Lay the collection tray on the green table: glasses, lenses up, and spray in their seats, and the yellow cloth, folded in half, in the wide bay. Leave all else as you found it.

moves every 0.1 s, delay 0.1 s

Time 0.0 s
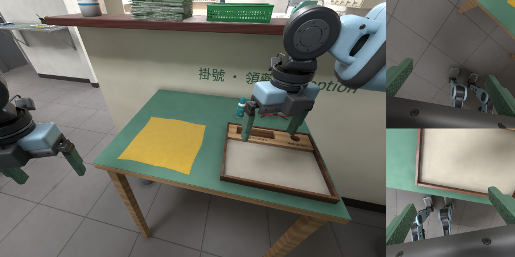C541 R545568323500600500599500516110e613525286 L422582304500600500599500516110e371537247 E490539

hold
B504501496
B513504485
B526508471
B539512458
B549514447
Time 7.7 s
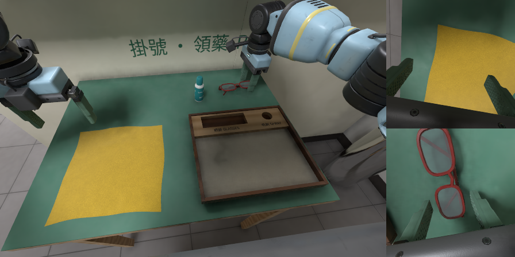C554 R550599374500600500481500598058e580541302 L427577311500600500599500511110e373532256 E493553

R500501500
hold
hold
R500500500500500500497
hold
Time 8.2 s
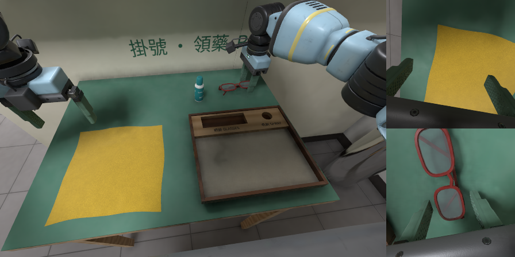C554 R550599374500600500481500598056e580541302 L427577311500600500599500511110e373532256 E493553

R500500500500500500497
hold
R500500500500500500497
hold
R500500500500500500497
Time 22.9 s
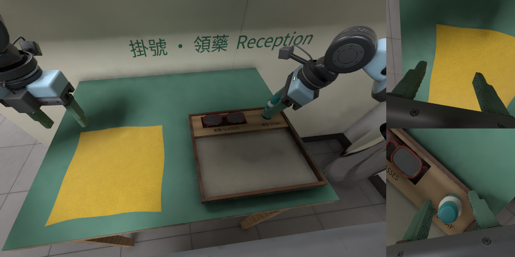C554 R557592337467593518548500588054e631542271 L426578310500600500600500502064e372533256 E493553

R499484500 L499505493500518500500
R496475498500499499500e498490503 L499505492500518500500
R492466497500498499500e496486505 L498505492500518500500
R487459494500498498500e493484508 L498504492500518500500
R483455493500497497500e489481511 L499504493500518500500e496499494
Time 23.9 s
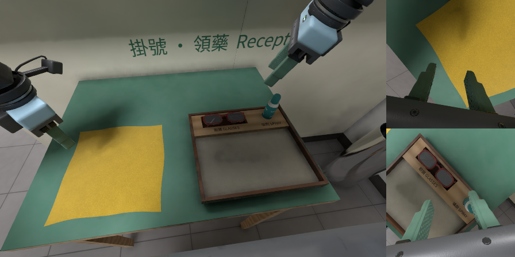C554 R543557330473595515540496592053e622527279 L425583302500600500579500439045e368536250 E493553

R458493481499491494497 L498505493500518500500
R455498480499491494500 L499505493500518500500
R454500480499491494497e462487520 L499505493500518500500
R454501480499491494500e459486518 L499504492500518500500
R454500479499490494500e456486516 L499505492500518501500
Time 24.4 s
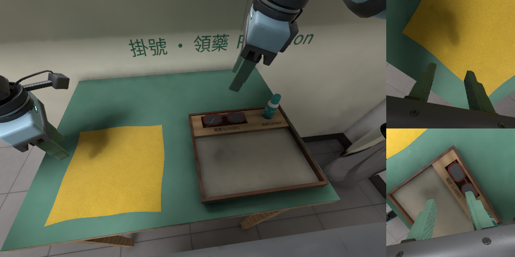C554 R519554319482598510524494597045e604520291 L424586298500600500554500416045e366537247 E493553

R454500479498490494500e454488514 L499505492500518501500
R455501480498491495500e451491512 L498505493500517500500
R456505481498491495500e453494509 L498505493500517500500
R459511482499491495500 L499506493500517500500
R465521485499493496500 L500507494500514500500
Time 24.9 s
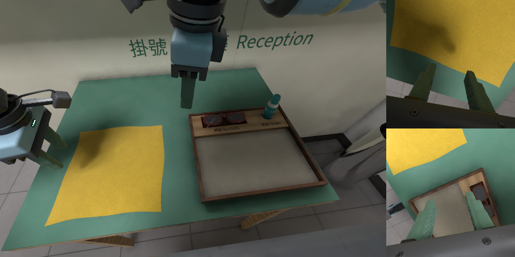C554 R495556309492600504506496600045e579514298 L424588294500600500523501403045e365539244 E493553

R471531487498494497500 L499507496500510500500
R475540488498494497500 L500506498
R477544490499495498500e475517504 L500505499500502500500
R478545490499496498500
R480542491499496498500
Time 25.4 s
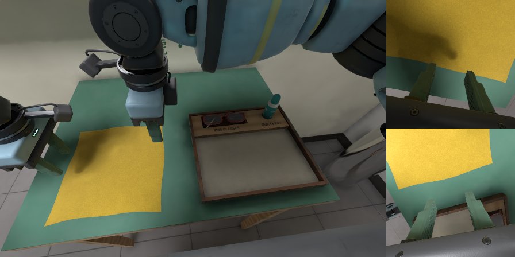C554 R480575302498600501495499600045e560521301 L423592292500600501510501400045e364540242 E493553

R484537493499496499500
R488529495499497499500
R493518497
R497510499
R500504500
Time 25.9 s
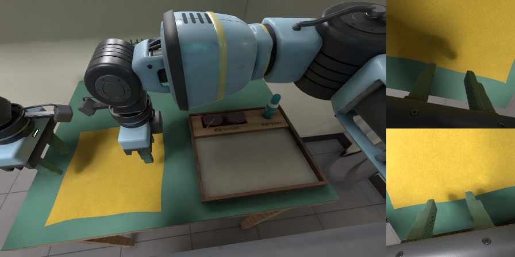C554 R473591299500600500490500599045e551531302 L423592292500600501510501401045e364540242 E493553

hold
hold
hold
R500503499 L500503500
R500507499 L499507500
R500513499 L499513501499500500500
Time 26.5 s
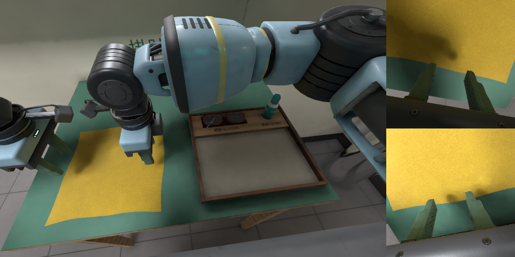C554 R473593299500600500490500599045e551532302 L423593292500600501510501401045e364541242 E493553

R500517498e498505500 L499518501
R500519498 L499520501
R500518498 L498519500
R500515499 L499515500
R500510499 L500510500
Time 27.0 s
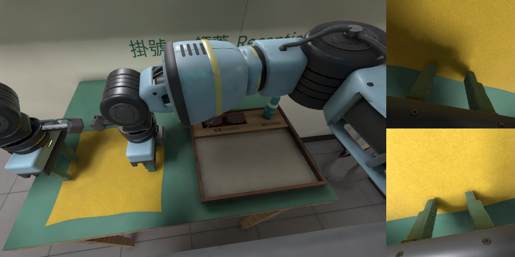C554 R473602298500600500490500599045e550536303 L423602292500600499510500401045e364544242 E493553

R500505500 L500505501
R500503500 L500503500
hold
hold
R500502500500501500492 L500502500500500500492
R500502500500501500490 L500502500500500500490
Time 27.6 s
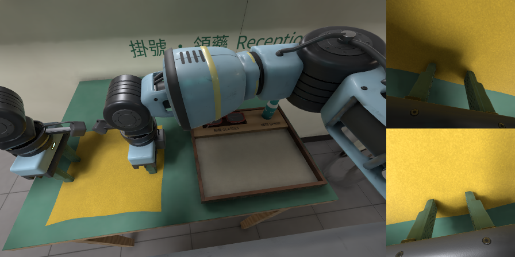C554 R473604298500600500490500599045e550537303 L423604293500600500510500401045e364545242 E493553

R500502501500500500490 L500502500500500500490
R500502501500500500490 L500502500500499500490
hold
R500502500500500500490 L500502501500500499492
R500502500500500500490 L500502501500501499500
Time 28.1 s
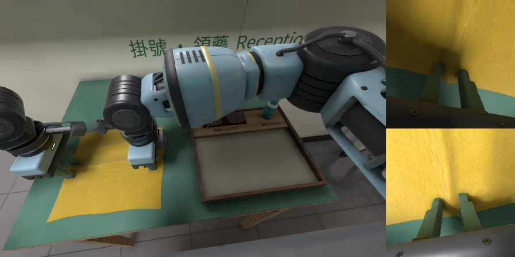C554 R473604298500600500491500600026e550537303 L423604293500600500511500401026e364545242 E493553

R500502500500500500495 L500502500499501500493
R500502501500499500500
R500502501500499500495 L500503499500501500496
hold
R500502500500500500495 L499502499499500500495
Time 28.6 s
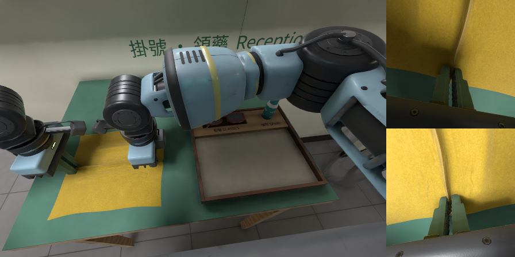C554 R473604298500600500490500599005e550537303 L423604293500600500510500400006e364545242 E493553

L499502499499500500500
R500502500500499500500
L499502500500501500500
hold
hold
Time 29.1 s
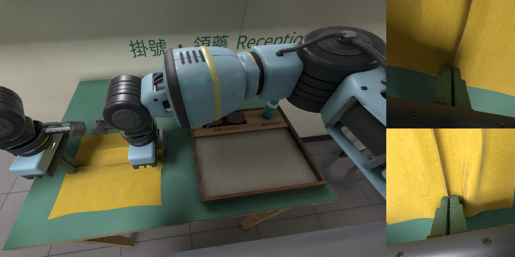C554 R473604298500600500489500599002e550537303 L423604293501600500509500400002e364545242 E493553

R500498500 L499499500
R500494500 L499494500
R500484500 L500484500e500491501
R501476500 L500475499e501488502
R501469500e501481499 L500469499e501487501
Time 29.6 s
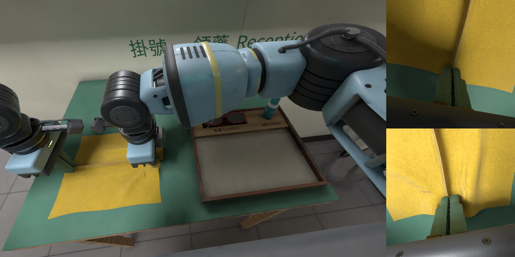C554 R473599298499600500489500599002e551534302 L423599292500600500509500400002e364542242 E493553

R500466500e501480498 L500466500
R500465500e500480497 L500465500e501493502
R500466500 L500466500e502489503
R500464501 L500465500e502482502
R501466501 L500465500e503485504
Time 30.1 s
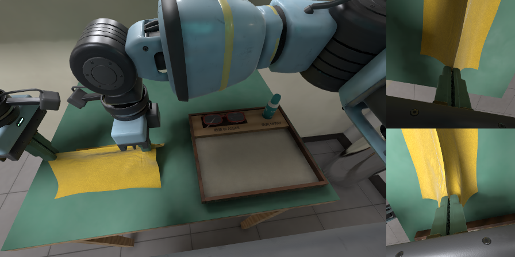C554 R473582298500600500489500599002e551525301 L423582292500600500509500400002e364537242 E493553

R500468500 L500468500e503488505
R500474500 L500474500e504489503
R500480500 L500481501e501492501
R500489500 L500489500
R500495500 L500494500
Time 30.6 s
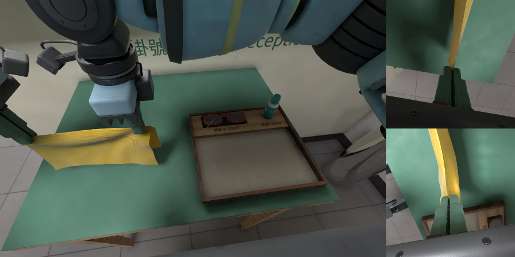C554 R473566298500600500489500599002e551517300 L423567292500600500508500400002e365530244 E493553

R500499500
hold
hold
hold
hold
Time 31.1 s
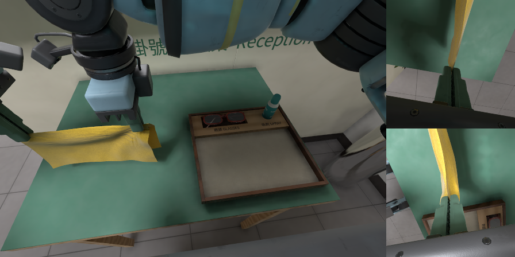C554 R473565298500600500489500599002e551517299 L423565292500600500509500400002e365530244 E493553

hold
hold
hold
hold
hold
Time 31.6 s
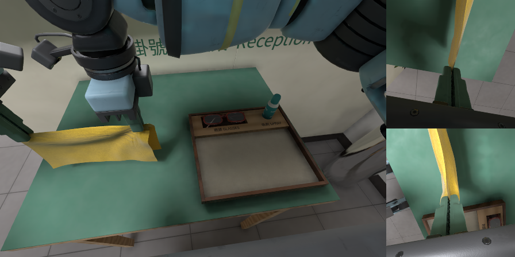C554 R473565298500600500489500599002e551517299 L423565292500600500509500400002e365530244 E493553

hold
hold
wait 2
R505500501 L505500502
R512500503 L512500503
R524500506 L523501506
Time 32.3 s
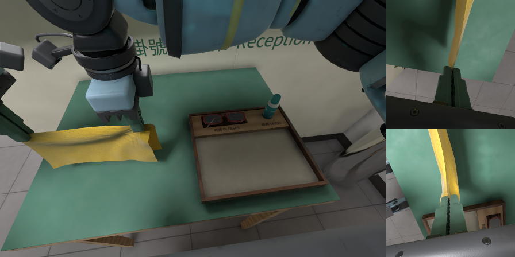C554 R474565298500600500489500599002e553517300 L424565293500600500509500400002e367529246 E493553

R534501508 L534501508
R543501510 L543500511500499500500
R548501512500500499500e546501500 L548500512e530492536
R549501512e547500496 L549501512e532489536
R549501512e548503494 L549501511
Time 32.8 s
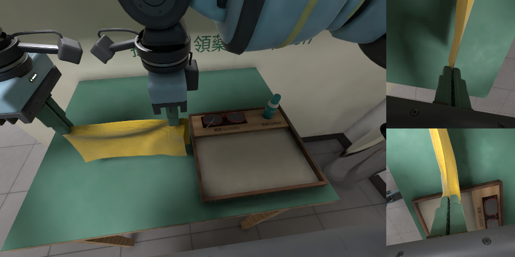C554 R492566303500600500489500599002e570519301 L442566297500600499509499400002e377527260 E493553

R549501512e546506492 L549501512
R549501512500499500500e545506489 L549501512
R549501512 L550500512
R550501511 L550500512501499499500
R550500512501500499500 L549501512
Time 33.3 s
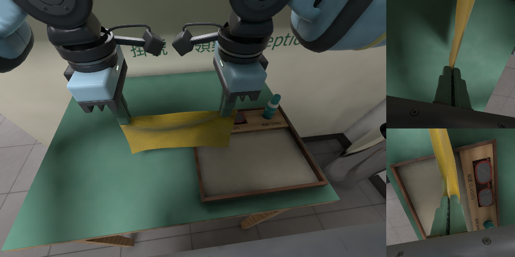C554 R519566309499600500488500599002e596522295 L469566303500600499509499400002e398524276 E493553

R549500512 L549501512
R548501512e536506478 L549501511e547494515
R548501511e533505477 L549501511500499500500
R544501510e529506478 L544500510
R539502509500499499500e523506481 L538501509
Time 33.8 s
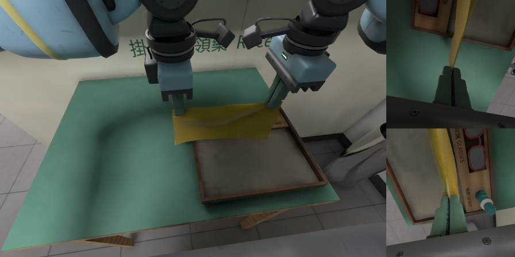C554 R546566315500600501487499599002e616526284 L496567309500600500511500401002e423522286 E493553

R530504506 L530503506
R522505503 L522506503
R515509500 L514510501
R509513497 L508514498
R504517493 L505517493
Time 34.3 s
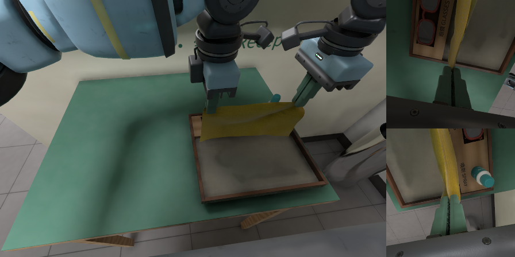C554 R561569318500600501487499599002e626529276 L511569312500600500511500401002e438523288 E493553

R502519489 L502519489
R502518486 L501519486
R501518483500500501500 L502518483
R502518481 L503518481
R502518480 L503518481e499507501
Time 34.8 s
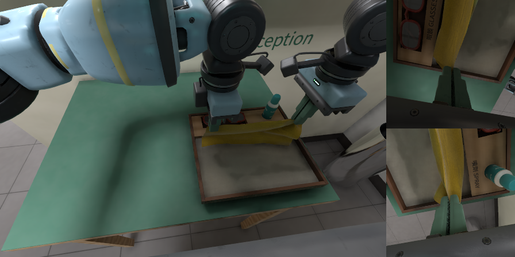C554 R563579312500600501487499599002e630534272 L513579305500600500511500401002e437528288 E493553

R502518480 L503518481e500506501
R502518480e508504489 L502518480e500507501
R503518480 L502518480e501508501
R502516481 L503517481e502508501
R502518480 L503519480e503509501
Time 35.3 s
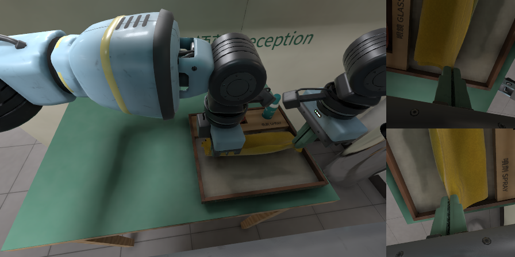C554 R564588301500600501487499599002e634537266 L514589295500600500511500401002e437532289 E493553

R502517481 L503518481e503506500
R502516483 L503516483e503505500
R502514485 L502514485e502508501
R502510489 L501510490e500508501
R501505493 L501505494e502502500
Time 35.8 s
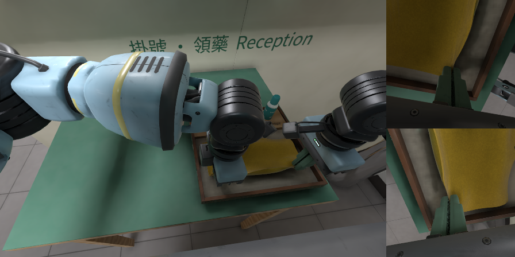C554 R565598292500600501487499599002e637540261 L516598285500600500511500401002e438536289 E493553

L500502497e500501500
Le500501500
hold
hold
R500501500
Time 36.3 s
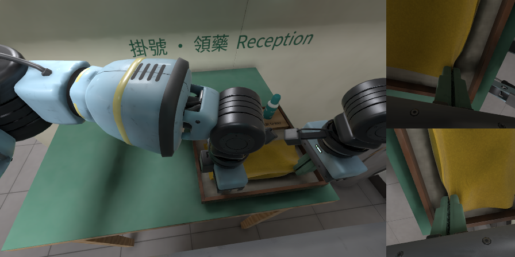C554 R566599290500600501487499599002e638540260 L516599283501600500511500401002e438537289 E493553

R500501500500500500522 L500500500500500500522
hold
hold
hold
hold
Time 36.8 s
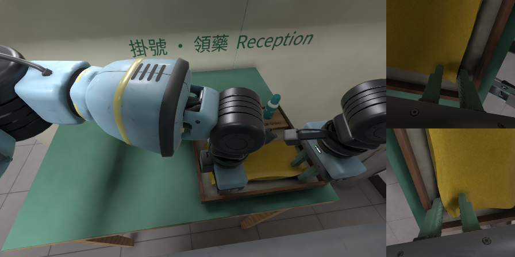C554 R566599290500600501487499599024e638540260 L516600283500600500511500401024e438537289 E493553

hold
R500499500
R500498499 L500498499
R500496497 L501496497
R501490496 L501490496
R501484497 L500484496
R502479500 L494478498
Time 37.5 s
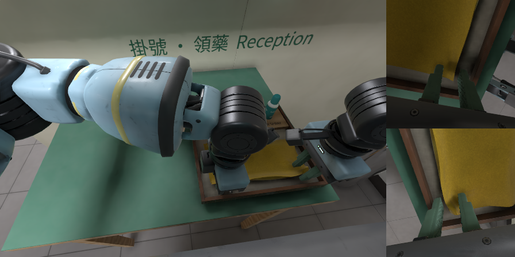C554 R566596289500600501487499599024e638539259 L516596282500600500511500401024e438535289 E493553

R503475502500500500536 L486474500500500500536
R505475505 L474475501
R507478507 L464477501
R509480508 L455480501e456487491
R510481508 L450481500
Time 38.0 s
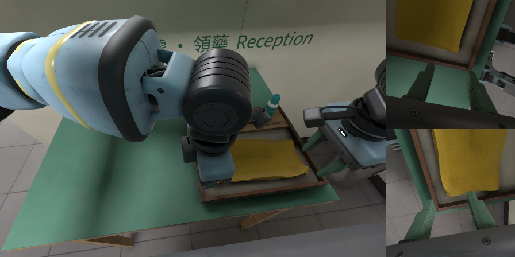C554 R568585290500600501487499599057e639537258 L505585282501600500511500401055e428530288 E493553

R510482508 L448481500
R510483508 L450482500
R509484508 L454484500
R508486507 L461486500
R506490505 L472491500
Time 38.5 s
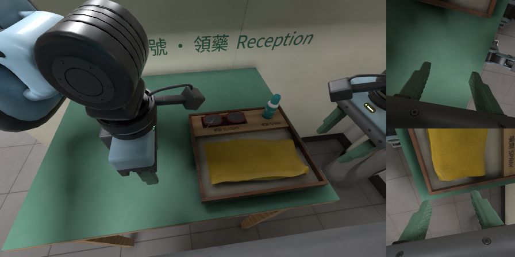C554 R573575294499600501487499599060e640535256 L479575283501600500511500401060e401526279 E493553

R504494503 L484494500e485496490
L493498500
hold
hold
hold
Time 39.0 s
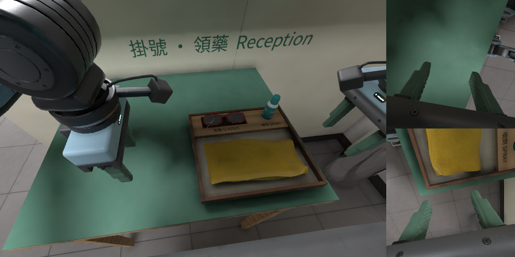C554 R575572296499600501487499599060e640534255 L471572283501600500511500401060e393525274 E493553

L500499500
hold
hold
hold
hold
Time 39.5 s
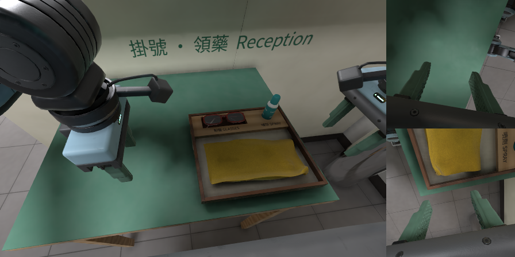C554 R575572296499600501487499599060e640534255 L471572283500600500511500401060e394525274 E493553

hold
hold
hold
hold
hold
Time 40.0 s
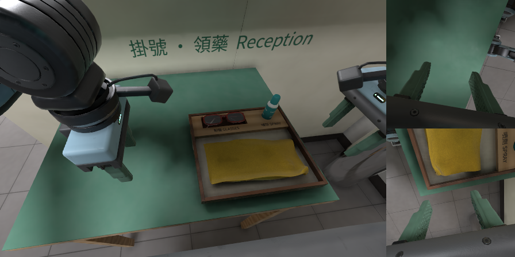C554 R575572296499600501487499599060e640534255 L471572283500600500511500401060e394525274 E493553

done
